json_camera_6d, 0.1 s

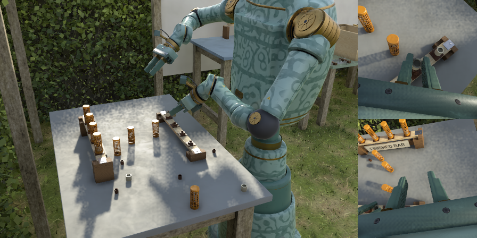R -120 -202 1423, -65 76 -8, -52 -36 78, 38. L -19 -31 1356, -68 43 59, 44 -40 80, 17. Base. Camera 661, 0 -90 -44
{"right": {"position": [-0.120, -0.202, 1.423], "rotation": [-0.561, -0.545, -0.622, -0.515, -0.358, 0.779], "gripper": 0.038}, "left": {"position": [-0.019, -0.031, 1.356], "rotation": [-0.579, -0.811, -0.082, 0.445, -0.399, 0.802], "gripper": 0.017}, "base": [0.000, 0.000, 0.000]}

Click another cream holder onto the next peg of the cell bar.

{"right": {"position": [-0.120, -0.201, 1.423], "rotation": [-0.561, -0.545, -0.623, -0.515, -0.359, 0.778], "gripper": 0.038}, "left": {"position": [-0.016, -0.020, 1.366], "rotation": [-0.578, -0.812, -0.077, 0.450, -0.396, 0.800], "gripper": 0.000}, "base": [0.000, 0.000, 0.000]}
